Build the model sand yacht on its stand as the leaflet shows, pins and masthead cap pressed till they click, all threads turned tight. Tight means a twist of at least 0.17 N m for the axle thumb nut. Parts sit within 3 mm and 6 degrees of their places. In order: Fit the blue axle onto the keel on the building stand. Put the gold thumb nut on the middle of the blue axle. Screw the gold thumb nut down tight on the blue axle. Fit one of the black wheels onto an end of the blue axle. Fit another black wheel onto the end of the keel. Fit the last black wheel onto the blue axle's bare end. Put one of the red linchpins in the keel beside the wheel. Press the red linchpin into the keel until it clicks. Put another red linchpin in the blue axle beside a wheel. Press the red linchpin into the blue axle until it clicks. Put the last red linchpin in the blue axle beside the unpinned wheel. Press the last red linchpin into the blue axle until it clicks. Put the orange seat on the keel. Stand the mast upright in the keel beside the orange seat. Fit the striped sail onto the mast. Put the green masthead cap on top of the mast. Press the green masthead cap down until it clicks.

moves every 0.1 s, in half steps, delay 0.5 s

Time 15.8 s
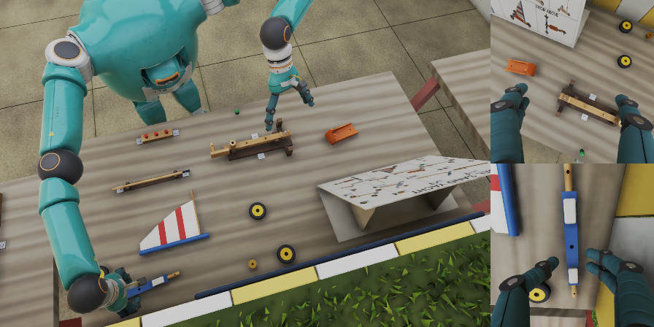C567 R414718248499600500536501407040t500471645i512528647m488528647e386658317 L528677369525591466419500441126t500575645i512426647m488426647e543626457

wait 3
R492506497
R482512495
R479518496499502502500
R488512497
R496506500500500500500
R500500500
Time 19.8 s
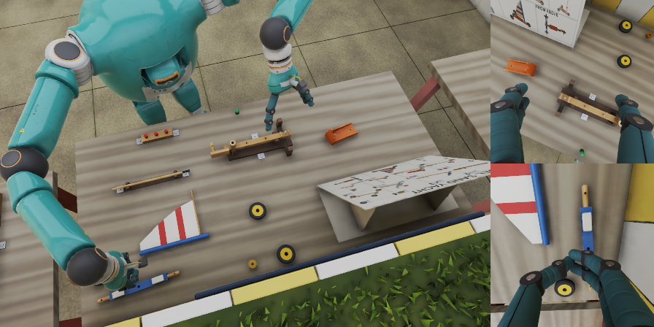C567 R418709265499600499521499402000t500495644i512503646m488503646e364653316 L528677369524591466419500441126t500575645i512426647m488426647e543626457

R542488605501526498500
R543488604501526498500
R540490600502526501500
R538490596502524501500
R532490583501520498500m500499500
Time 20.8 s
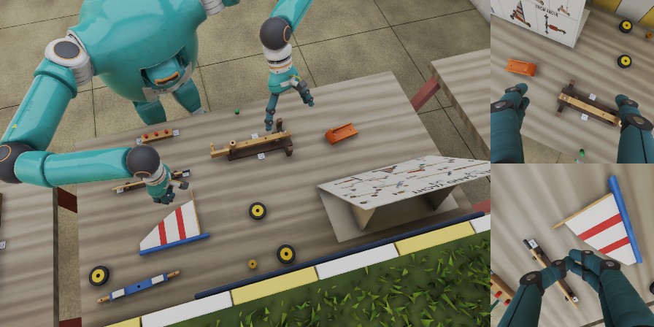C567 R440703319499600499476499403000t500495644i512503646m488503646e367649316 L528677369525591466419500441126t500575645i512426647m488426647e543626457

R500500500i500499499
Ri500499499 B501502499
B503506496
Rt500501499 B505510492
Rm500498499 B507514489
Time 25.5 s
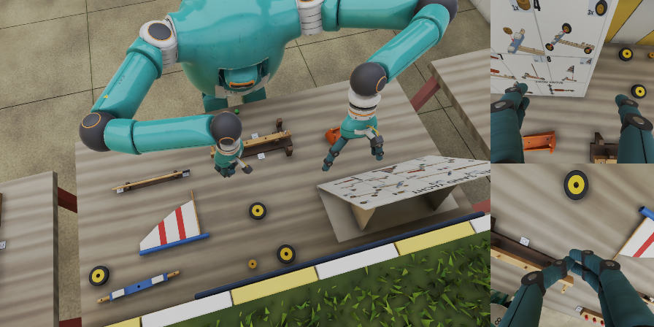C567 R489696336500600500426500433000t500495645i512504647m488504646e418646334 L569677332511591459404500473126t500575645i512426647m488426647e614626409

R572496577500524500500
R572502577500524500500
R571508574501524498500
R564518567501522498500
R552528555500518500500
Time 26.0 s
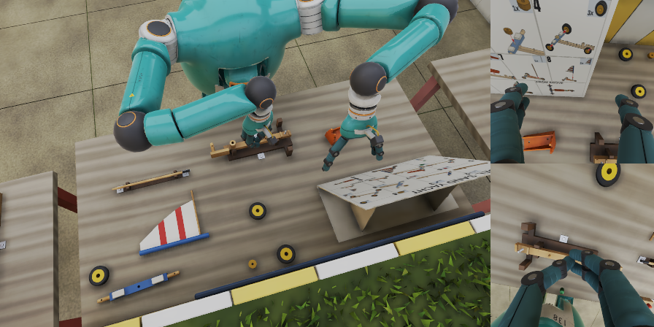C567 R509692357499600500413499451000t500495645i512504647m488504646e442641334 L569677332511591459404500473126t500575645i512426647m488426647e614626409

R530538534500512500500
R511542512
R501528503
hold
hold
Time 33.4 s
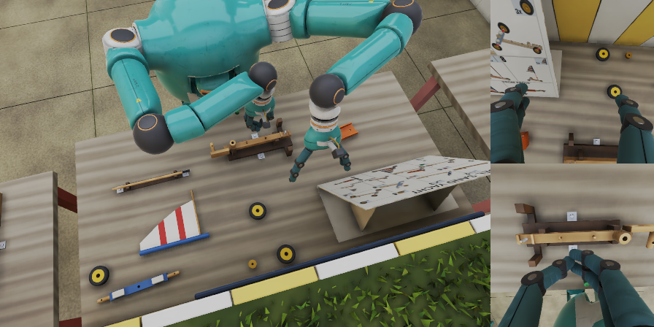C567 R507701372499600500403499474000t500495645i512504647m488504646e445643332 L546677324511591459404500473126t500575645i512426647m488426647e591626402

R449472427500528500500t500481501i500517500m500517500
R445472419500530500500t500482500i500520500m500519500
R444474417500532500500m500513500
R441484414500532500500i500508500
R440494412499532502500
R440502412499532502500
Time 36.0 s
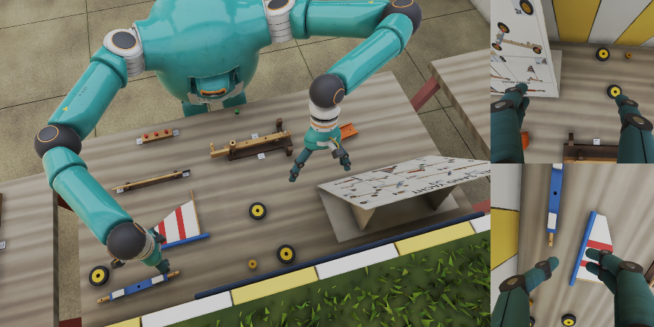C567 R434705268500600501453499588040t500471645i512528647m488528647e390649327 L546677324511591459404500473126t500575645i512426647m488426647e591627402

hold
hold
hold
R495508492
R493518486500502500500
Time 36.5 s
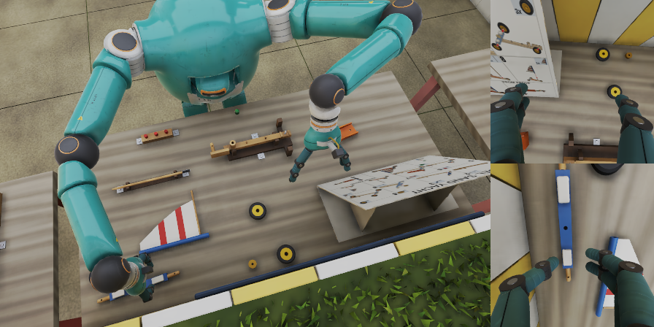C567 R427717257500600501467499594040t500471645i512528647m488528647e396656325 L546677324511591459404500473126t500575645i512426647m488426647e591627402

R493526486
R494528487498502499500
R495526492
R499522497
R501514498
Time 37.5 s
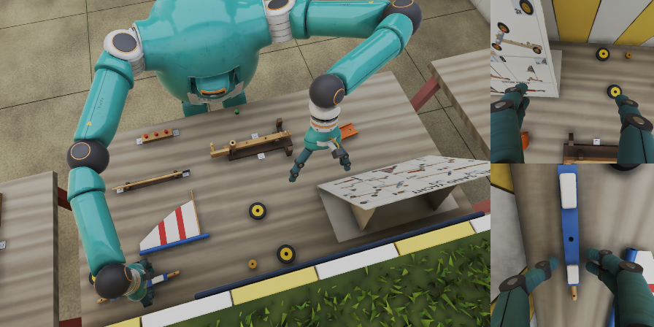C567 R425725254500600500468500595040t500471645i512528647m488528647e400660325 L546677324511591459404500473126t500575645i512426647m488426647e591627402

Rt500505500
Rt500504500i500495500m500495500
Rt500504500i500495500m500495500
Rt500504500i500495500m500495500
Rt500504500i500495500m500495500
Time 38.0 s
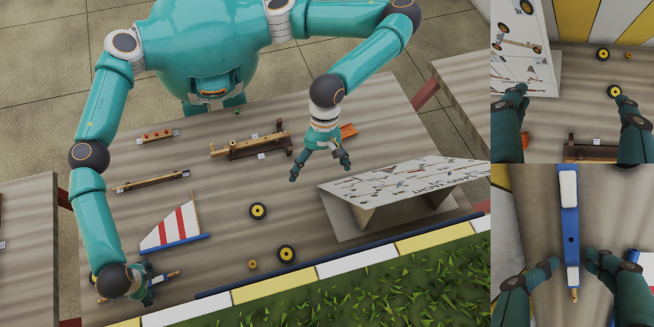C567 R425725254500600500468500595034t500474645i512525646m488525646e400660325 L546677324511591459404500473126t500575645i512426647m488426647e591627402

Rt500504500i500495500m500495500
Rt500504500i500495500m500495500
Rt500501500i500499500m500499500
Rt500510496i500493497m500493497
Rt500520491i500486494m500486494
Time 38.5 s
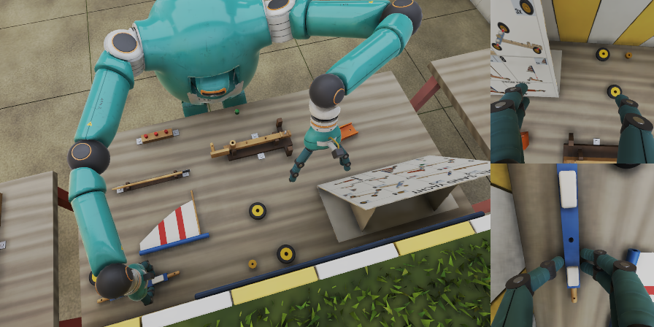C567 R425725254500600500468500595022t500480645i512519646m488518646e400660325 L546677324511591459404500473126t500575645i512426647m488426647e591627402

R500500500t500526487i500481492m500480492
R500486500m500481492
R500470500i500480492m500480492
R506454506500498500500
R512448518500494500500
R530460543500484500500
R542480568502476501500
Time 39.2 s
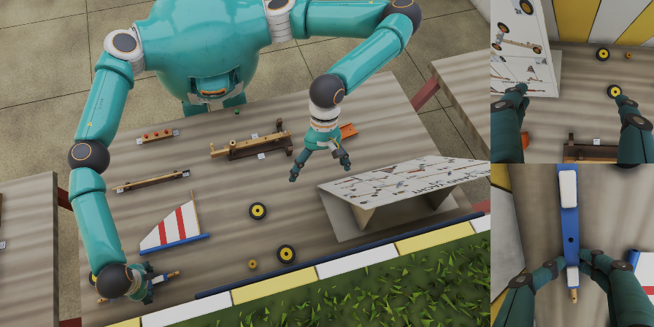C567 R425725254500600500468500595016t500483645i512516646m488516646e400660325 L546677324511591459404500473126t500575645i512426647m488426647e591627402

R551488583502472501500
R555488585500470500500
R556488586500468500500e476482508
R557490585503468499500
R557488585503470499500
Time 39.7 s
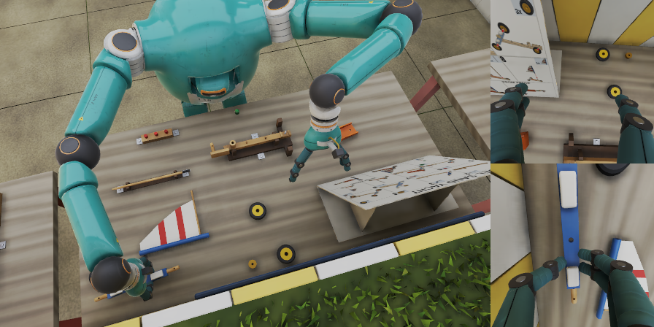C567 R429714260500600499460501592016t500483645i512516646m488516646e392654326 L546677324511591459404500473126t500575645i512426647m488426647e591627402

R557490585503470499500
R556488583500470500500
R556488586500470500500
R554488582500470500500
R551490576503472499500
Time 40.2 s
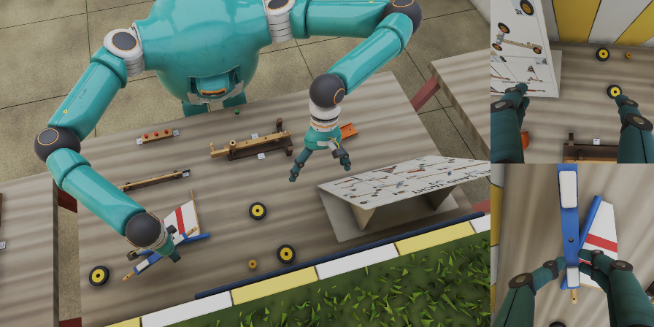C567 R445711283500600499436500577016t500483645i512516646m488516646e386650328 L546677324511591459404500473126t500575645i512426647m488426647e591626402

R543492563503476499500
R532494549500482500500
R518496528500490500500
hold
hold
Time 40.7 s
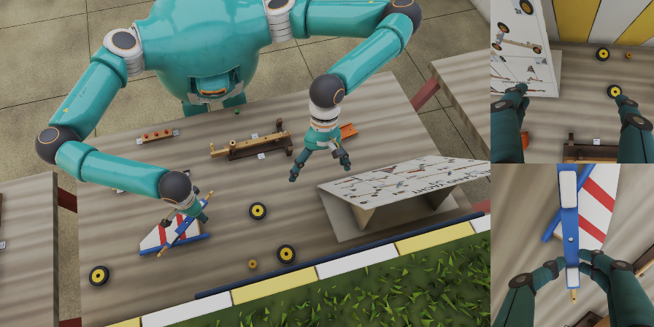C567 R460708305500600499417501556016t500483645i512516646m488516646e390649327 L546677324511591459404500473126t500575645i512426647m488426647e591626402

hold
B500502500
B500508500
B499516500
B498523500
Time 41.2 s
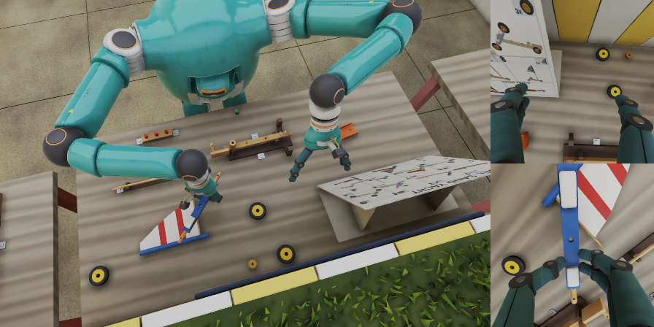C567 R466707314500600499412500547016t500483645i512516646m488516646e393648326 L546677324511591459404500473126t500575645i512426647m488426647e591626402

B498528500
R503498502 B498531500
B499531500
B499528500
B499523501
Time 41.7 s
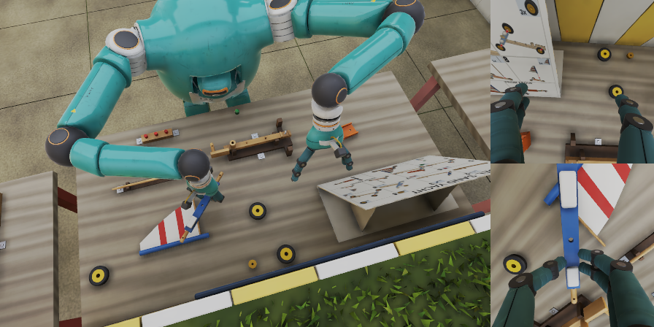C567 R470707315501600500412501547016t500483645i512516646m488516646e398649328 L550677325511591460404500473126t500575645i512426647m488426647e596626404

B499517501
B499510500
hold
hold
hold
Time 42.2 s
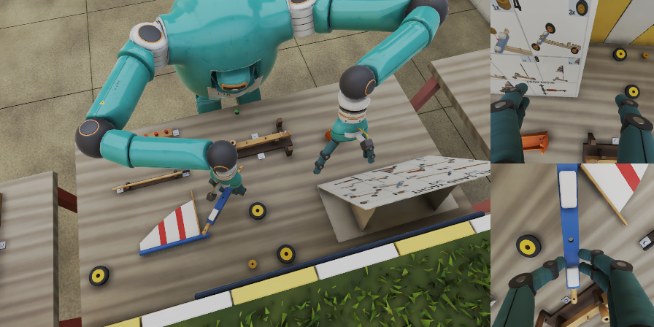C567 R486707320500600500412500547016t500483645i512516646m488516646e413648333 L565677331511591459404499473126t500575645i512426647m488426647e611626409

hold
hold
R515496521500492500500
R528494544500484500500
R542490565500478500500
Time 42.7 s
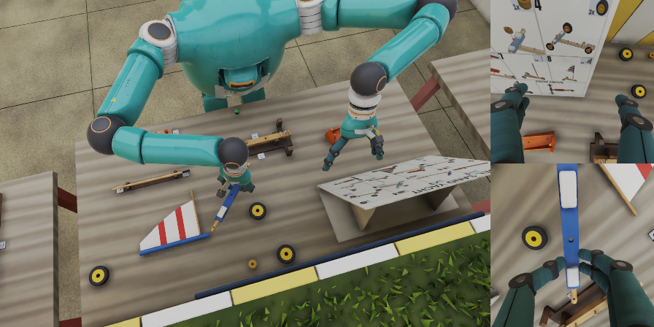C567 R489707321500600500412500547016t500483645i512516646m488516646e415648334 L568677332511591459404500473126t500575645i512426647m488426647e613626410

R551490576500472500500
R556488583500468500500
R558488587500468500500
R558488587500470500500
R558488587500468500500
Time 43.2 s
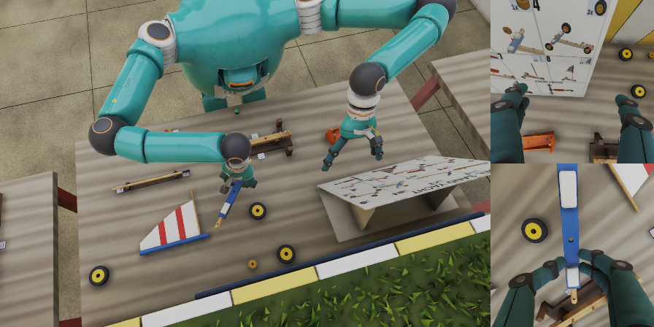C567 R493706327500600500408501540016t500483645i512516646m488516646e420648333 L568677332511591459404500473126t500575645i512426647m488426647e613626410

R558486587502468501500
R558486587502468501500e582482513
R558488587500468500500e585482519
R556490586500470500500
R552498579501472498500
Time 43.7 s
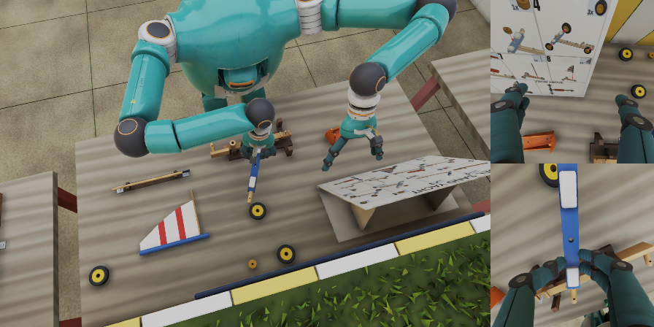C567 R509702350501600499401501512016t500483645i512516646m488516646e439647332 L568677332511591459404500473126t500575645i512426647m488426647e613626410

R544510564501476498500
R527526539501484498500
R509536515
R501528503
hold
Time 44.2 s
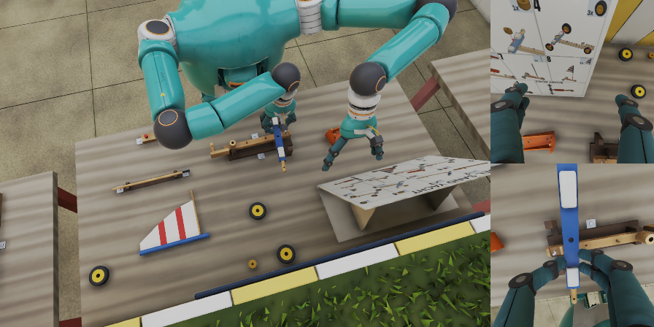C567 R524699374500600500401500483016t500483645i512516646m488516646e462644338 L568677332511591459404500473126t500575645i512426647m488426647e613626410

hold
hold
R498500499
R498504496499502502500
R496506495498502503500
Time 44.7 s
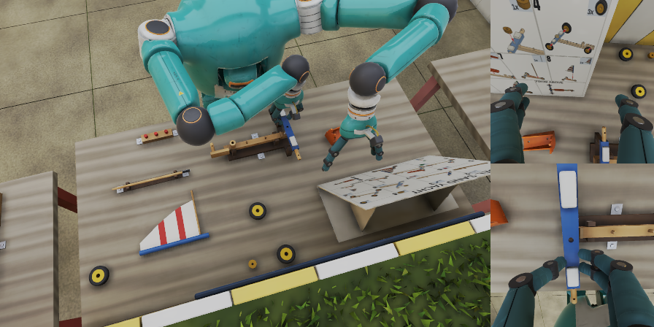C567 R529705381501600500404501473016t500483645i512516646m488516646e467647340 L568677332511591459404500473126t500575645i512426647m488426647e613626410

R498508496496502502500
R497508498
R498508499499500502500
R498510499
R500510500
R500510500
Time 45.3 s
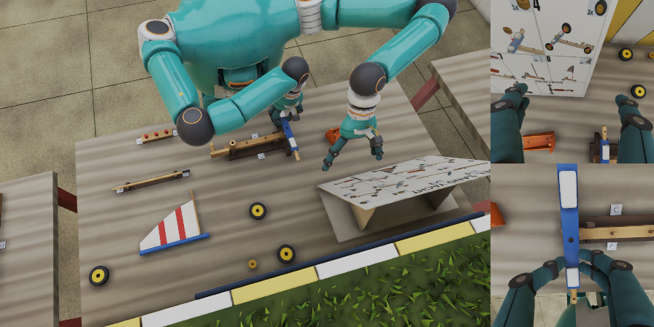C567 R529706380500600499403499474016t500483645i512516646m488516646e467647340 L568677332511591459404500473126t500575645i512426647m488426647e613626410

R500510500
R500510500
R500510500
R500510500
R501510503t500523489i500480491m500480491
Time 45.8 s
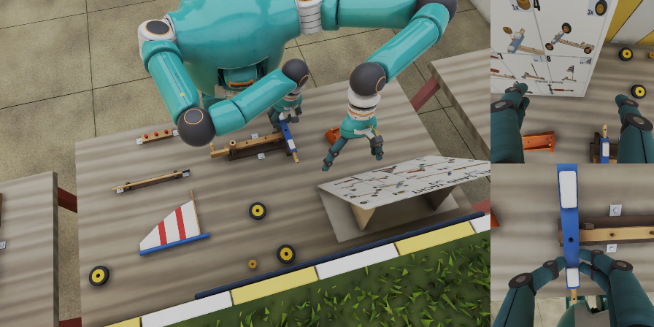C567 R529709380499600498403498475016t500483645i512516646m488516646e468649340 L568677332511591459404500473126t500575645i512426647m488426647e613626410

R502508501
R500508500
R500506500
hold
hold
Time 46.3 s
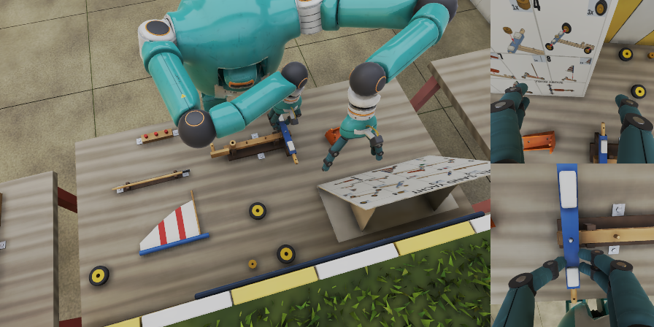C567 R528712380499600498403498475016t500483645i512516646m488516646e468650340 L568677332511591459404500473126t500575645i512426647m488426647e613626410

R500500500
hold
hold
hold
Rt500515494i500488495m500488495
R498502499t500503499i500498499m500498499
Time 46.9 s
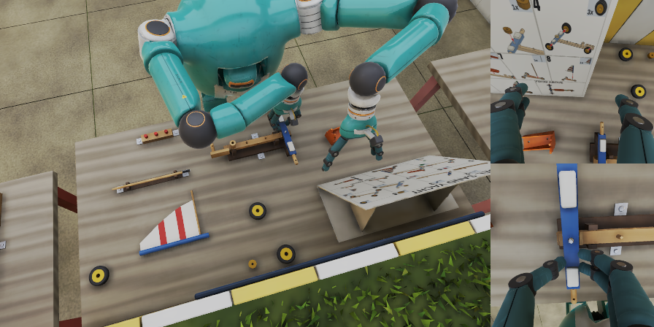C567 R529713380499600498403498475016t500483645i512516646m488516646e468651340 L568677332511591459404500473126t500575645i512426647m488426647e613626410

R498504499t500499500i500501500m500501500
Rt500498500i500502500m500502500
Rt500497500i500503500m500503500
Rt500494500i500507500m500507500
Rt500491500i500509500m500509500
Rt500493500
hold
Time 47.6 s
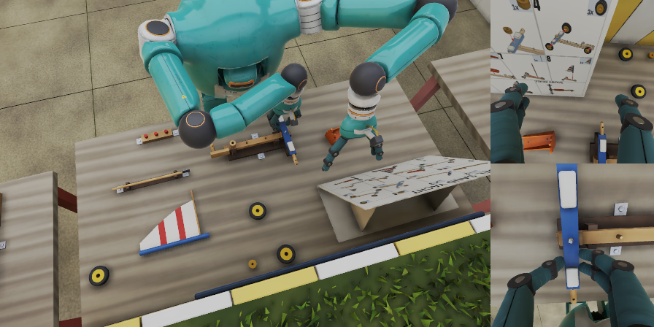C567 R528713380499600498403498475020t500480645i512518646m488517646e468651339 L568677332511591459404500473126t500575645i512426647m488426647e613626410

Ri500503500m500502500
Ri500503501
Ri500503501
R500496500
R500490500i500502501
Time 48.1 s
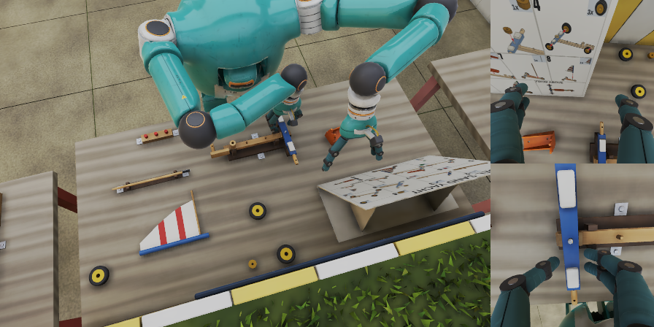C567 R528713380499600498403498475039t500471645i512527646m488527646e468651339 L568677332511591459404500473126t500575645i512426647m488426647e613626410

R500480500i500501500
R500468500i500499500
R500458500
R500452500
R500458500
R500476500
hold
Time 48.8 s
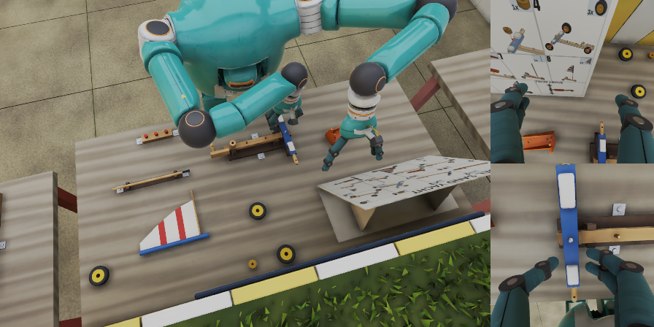C567 R528710380499600498403498475040t500471645i512529647m488527646e468649340 L568677332511591459404500473126t500575645i512426647m488426647e613626410

hold
R495500475497516501500t500502501i500497500m500498501
R490502449494534498500t500510501i500489500m500490501
R484504425492548497500t500512500i500488500m500489500
R481504414492556497500t500513500i500488500m500487500
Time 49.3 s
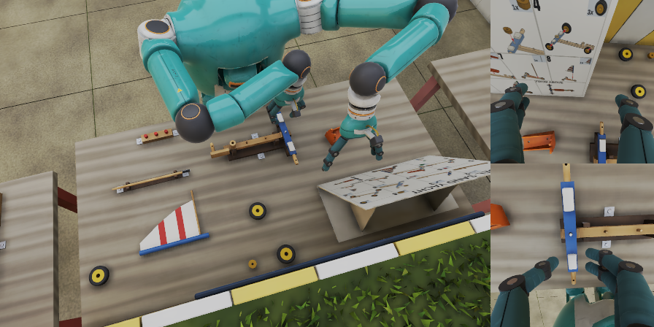C567 R528701380499600499403498475040t500471645i512528647m488527646e467644340 L568677332511591459404500473126t500575645i512426647m488426647e613626410

R481504404492562497500t500507497i500494498m500494498
R478504400491566496500t500503500i500497500m500497500
R478504398491568496500t500505499i500496499m500496499
R480504399489568495500t500513496i500490497m500490497
R480504399488566492500t500502500i500498500m500498500
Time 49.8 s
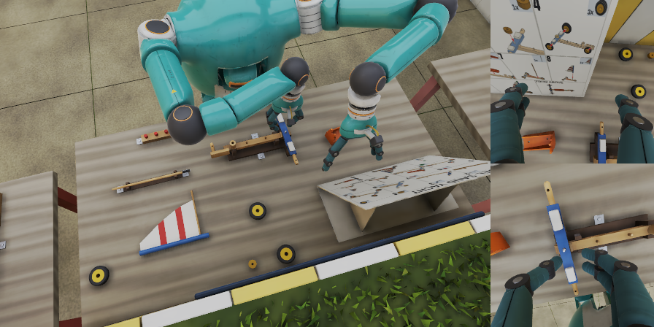C567 R526701368499600495400499502021t500481646i512518647m488519647e459643337 L568677332511591459404500473126t500575645i512426647m488426647e613626410

R480504399488566492500t500496501i500502501
R478502398488566492500t500493503m500504502
R480502399489566491500
R480504399488566490500
R478506398486566489500
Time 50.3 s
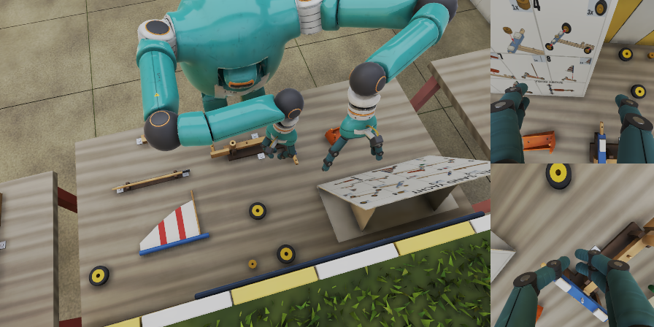C567 R519702341497599488420505560000t500493643i512508645m488509645e448643334 L568677332511591459404500473126t500575645i512426647m488426647e613626410

R480504399487564487500
R479502396487564487500e497500501
R481502397486564484500
R481502400486564484500
R478504400486564484500
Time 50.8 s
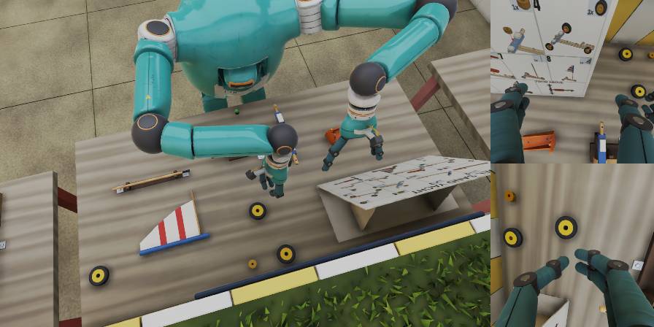C567 R513704313494598480470517594008t500487646i512512646m488512647e442645333 L568677332511591459404500473126t500575645i512426647m488426647e613626410

R480504399485562483500
R483508408486556484500
R486514422488548485500
R491528451492530490500
R497538479495512497500
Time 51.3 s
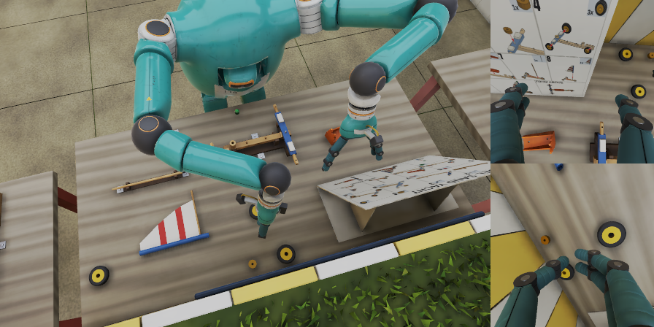C567 R507705285493596473532528590008t500486646i512512646m488512647e444647333 L568677332511591459404500473126t500575645i512426647m488426647e613626410

R500526496
hold
hold
R497510498
R493522493
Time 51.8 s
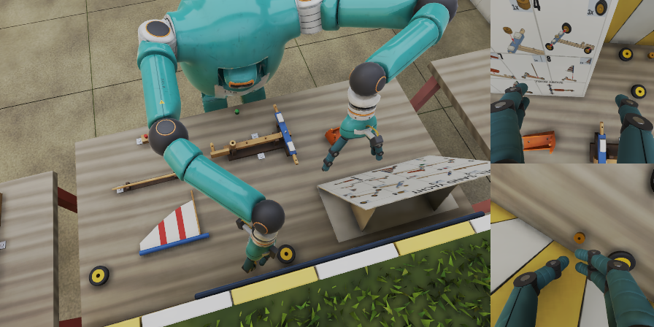C567 R502709266491594468569529566008t500486646i512512646m488512647e452652334 L568677332511591459404500473126t500575645i512426647m488426647e613626410

R491528492501500498500
R493526493
R494526494
R499524497
R500516500
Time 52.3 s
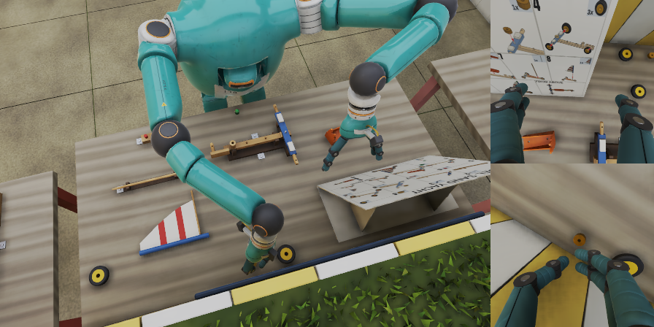C567 R502713265491594467569530566008t500486646i512512646m488512647e451654334 L568677332511591459404500473126t500575645i512426647m488426647e613626410

hold
hold
hold
hold
hold
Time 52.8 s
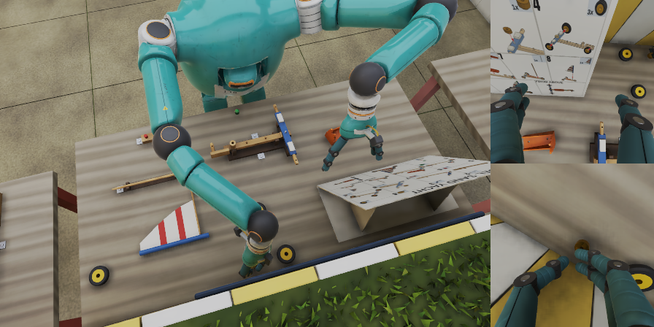C567 R500720264491594467569529566008t500486646i512512646m488512647e451658334 L568677332511591459404500473126t500575645i512426647m488426647e613626410

R500502500
R500504500
R500506500
R498504506
R497506512
R495506518
R493504522
R492502523i500504502
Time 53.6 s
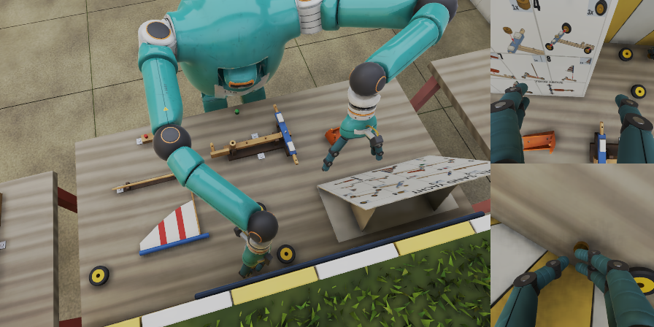C567 R500721264491594467569529566008t500486646i512512646m488512647e451658334 L568677332511591459404500473126t500575645i512426647m488426647e613626410

R492502523i500504502
R493502522i500504502
R494504517i500504502
R498504511i500504502
R498504503
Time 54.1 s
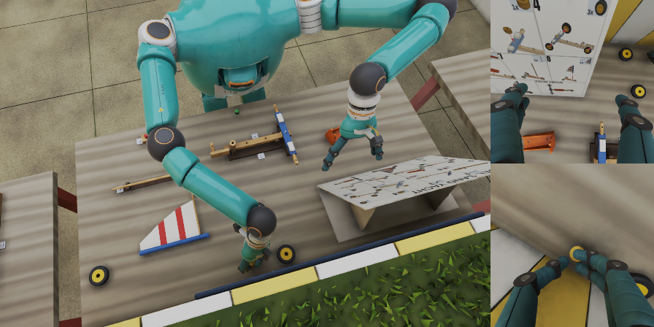C567 R499721268492594467569529566007t500486646i512510645m488512647e445657333 L568677332511591459404500473126t500575645i512426647m488426647e613626410

hold
Ri500504501
hold
Rm500501500
R501494498t500492500i500513501m500510500 L511500502
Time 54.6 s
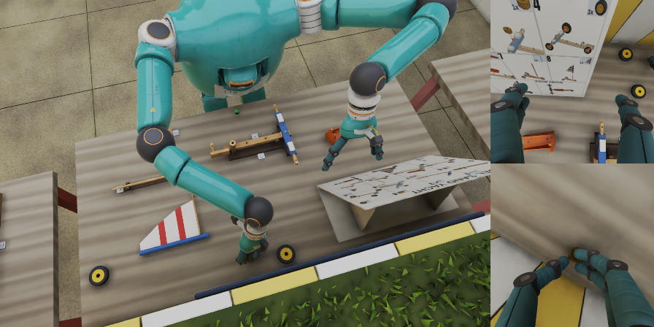C567 R498721272492594467569530566008t500486646i512512647m488512646e441657332 L568677332511591459404500473126t500575645i512426647m488426647e613626410

R500484500t500486500i500522501m500519500 L529500507
R502466501500498500500i500522499 L546500513
R500448504502494501500i500507499m500508500 L556500517
R499440521507474507500i500498499m500501500 L557500518
R496438543516448513500i500494500m500498500 L554500516
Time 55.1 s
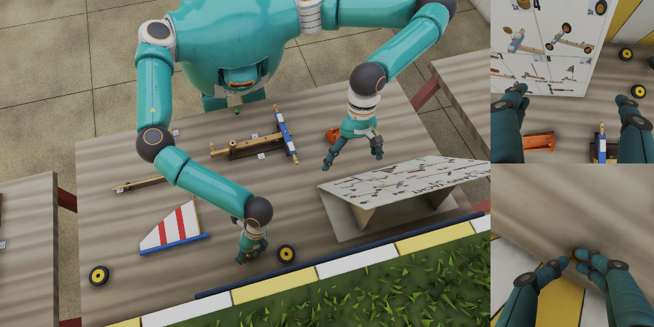C567 R498721272491594467569529566010t500486646i512513647m488513647e441657332 L569677332511591459404500473126t500575645i512426647m488426647e614626410

R494438561521428516500 L538500510
R492436568523416520500 L518500505
R494462553524410518500
R499498523525410513500
R501530487522414510500
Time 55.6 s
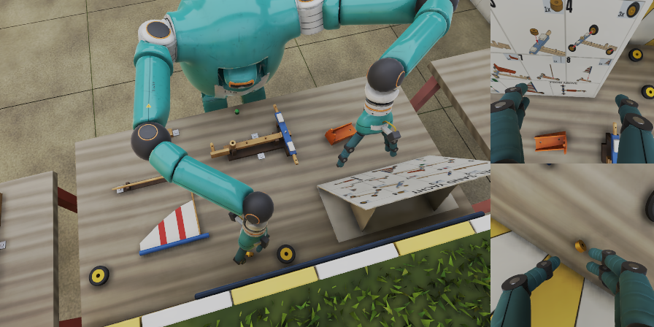C567 R498710276493595470558529576040t500473646i512530647m488529647e438649332 L582677336511591459404499473126t500575645i512426647m488426647e619628421

R505546456518418505500
R506552442516424501500
R505552448514434500500
R505548456509446501500
R503548473504468500500
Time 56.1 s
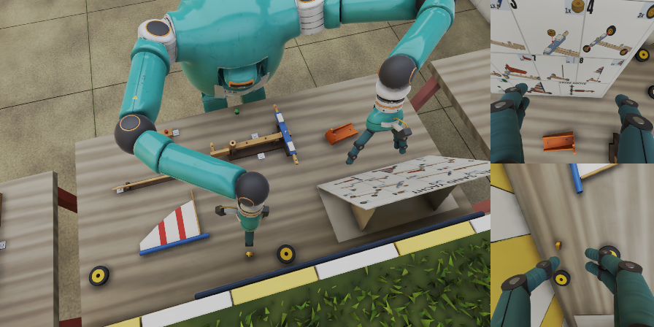C567 R497701288497599487482513598038t500472646i512527647m488527647e435647332 L585677337511591459404499473126t500575645i512426647m488426647e620629423

R500544488502486501500
R498524496
R498508499
hold
L500500500
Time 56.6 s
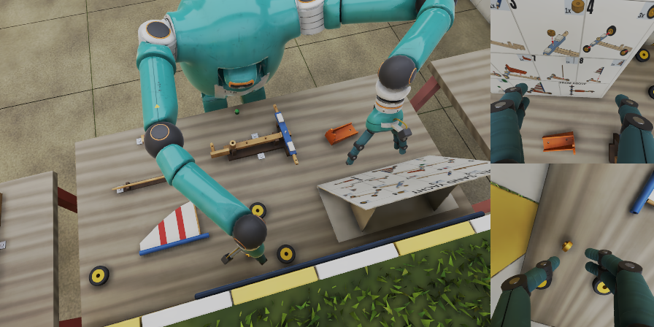C567 R498715276500600500430500571038t500472646i512527647m488527647e452656334 L585677337511591459404500473126t500575645i512426647m488426647e620629423

R500498500
R498488503500504500500
R496478509500512500500
R493480507500532500500
R492490505500554500500
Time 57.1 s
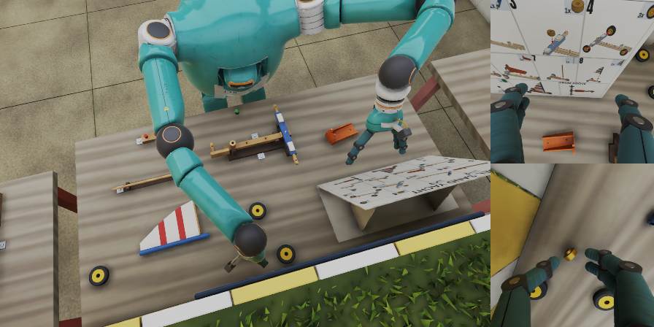C567 R498720275500600500428500569038t500472646i512527647m488527647e453657334 L585677337511591459404499473126t500575645i512426647m488426647e620629423

R490498501501572498500
R488500500501586498500
R488500500500592500500
R487500501500594500500
R487500501500596500500
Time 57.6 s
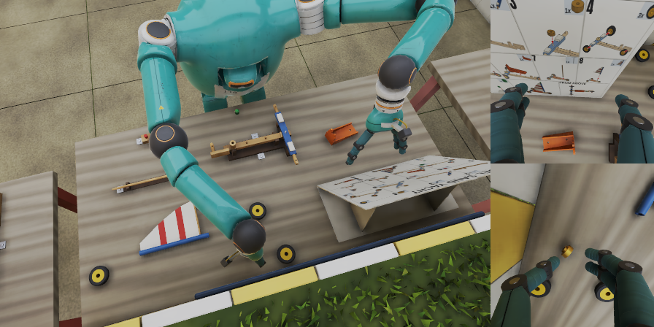C567 R497716276500600500446500584038t500472646i512527647m488527647e449655333 L585677337511591459404499473126t500575645i512426647m488426647e620629423

R488500500500592500500
R488502500500580500500
R490506501500566500500
R494516501501542498500
R498524499501518498500
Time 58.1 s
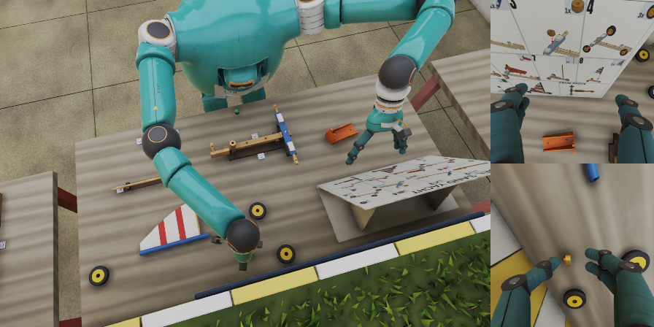C567 R494716276500600500526500596038t500472646i512527647m488527647e444655332 L585677337511591459404499473126t500575645i512426647m488426647e620629423

R500520500500506500500
hold
R500500500
hold
R500500500
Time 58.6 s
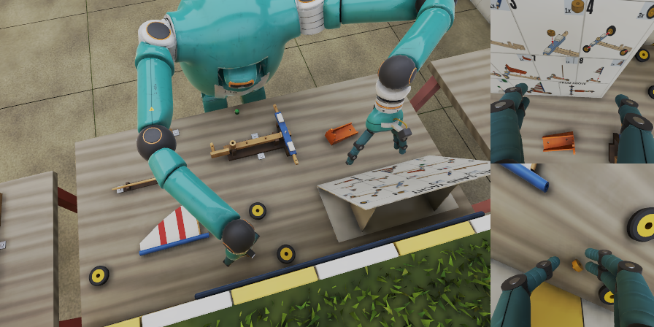C567 R492719276500600500569500572038t500472646i512527647m488527647e442657332 L585677337511591459404499473126t500575645i512426647m488426647e620629423

R501506498500498500500
R500512496
R500512493
R499508490
R499502490
